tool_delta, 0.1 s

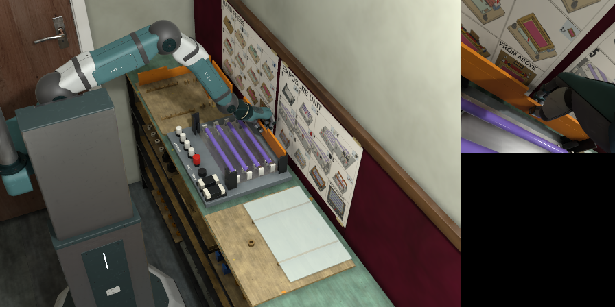R 123 1309 1537, 14 98 16, 94 -18 29, 3, tips 15 38 124, 23 55 126, 6 58 125. Base. Camera 2225, 0 68 73, 100 0 0

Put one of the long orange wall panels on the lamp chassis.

R500500502499500500497t502516495i499491496m500494497 B500500500
